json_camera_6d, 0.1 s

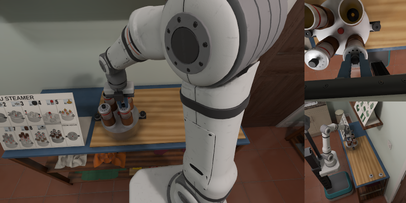R -128 15 637, 0 64 77, 100 -4 3, 16. Base. Camera 753, 0 -64 -77
{"arm": {"position": [-0.128, 0.015, 0.637], "rotation": [-0.054, -0.764, 0.643, 0.999, -0.044, 0.032], "gripper": 0.016}, "base": [0.000, 0.000, 0.000]}

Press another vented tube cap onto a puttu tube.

{"arm": {"position": [-0.127, 0.016, 0.637], "rotation": [-0.054, -0.763, 0.644, 0.999, -0.045, 0.030], "gripper": 0.000}, "base": [0.000, 0.000, 0.000]}
